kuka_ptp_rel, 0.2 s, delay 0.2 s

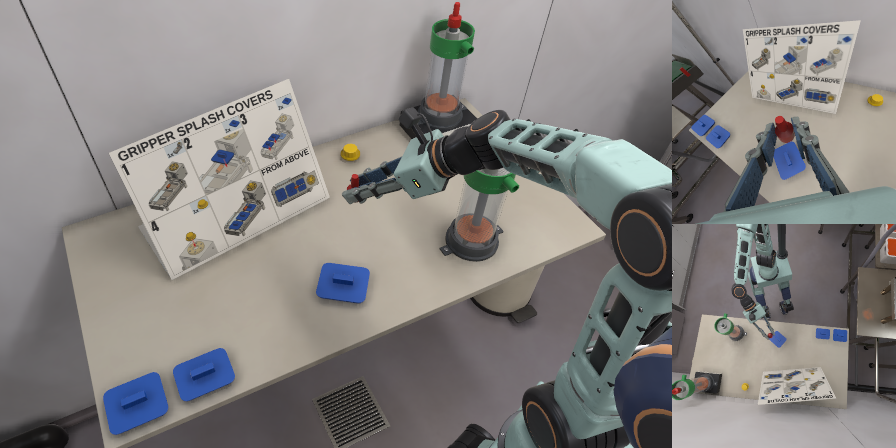R joints 30 -1 -1 122 62 43 86, 523 -109 273, 72 26 -65, 34 -94 0, 28. Torso joints 330. Camera 55 435 999, 46 -47 -76, -73 -68 -1

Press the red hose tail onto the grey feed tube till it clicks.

PTP_REL {A1 3.02, A2 -0.54, A3 -3.61, A4 -1.89, A5 -1.97, A6 4.22, A7 0.11}
GRIP(13.9)
